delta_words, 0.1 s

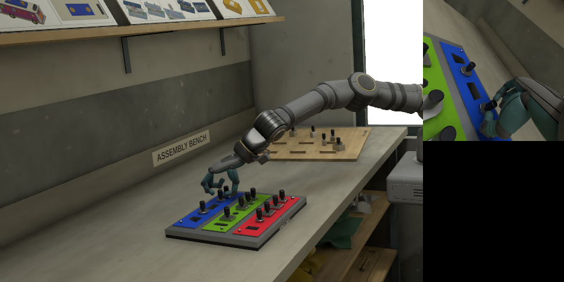R -21 398 1193, -19 98 0, -98 -19 6, 13, tips 14 21 90, 14 57 91, 5 37 60. Base. Camera 433, -2 21 98, 99 10 0

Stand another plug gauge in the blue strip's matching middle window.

R right 2 up 24 away 8 open 1t500500500i500500500m500500501
